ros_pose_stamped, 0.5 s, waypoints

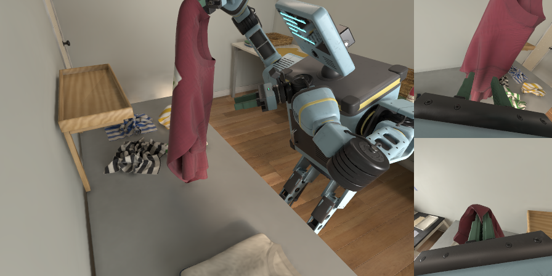R 557 -181 1520, 86 44 -26, 46 -89 0, 3. L 442 -53 1242, 81 -51 -30, -53 -85 1, 37. Base. Camera 870 584 1611, -36 -75 -56, -90 44 0
right_pose: {position: {x: 0.5571, y: -0.1812, z: 1.5198}, orientation: {x: -0.770, y: -0.186, z: -0.593, w: 0.142}}
right_gripper: {position: 0.0027}
left_pose: {position: {x: 0.4416, y: -0.0525, z: 1.2417}, orientation: {x: 0.775, y: -0.220, z: 0.569, w: 0.165}}
left_gripper: {position: 0.0370}
base: {forward: 0.0000, left: 0.0000, turn_left: 0.000}

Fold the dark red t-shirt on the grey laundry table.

right_pose: {position: {x: 0.5712, y: -0.1806, z: 1.5202}, orientation: {x: -0.772, y: -0.139, z: -0.611, w: 0.109}}
right_gripper: {position: 0.0006}
left_pose: {position: {x: 0.4460, y: -0.0839, z: 1.2393}, orientation: {x: 0.792, y: -0.150, z: 0.580, w: 0.115}}
left_gripper: {position: 0.0325}
base: {forward: -0.0002, left: 0.0001, turn_left: 0.000}
